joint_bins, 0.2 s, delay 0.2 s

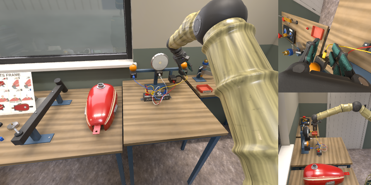R joints 127 -3 -3 60 -34 -67 6, 981 -327 211, 7 -57 -82, -13 81 -57, 42. Torso joints 526. Camera 139 2 592, 82 2 -57, 2 -100 0

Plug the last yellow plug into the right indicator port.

142 130 129 152 122 137 134 195 128
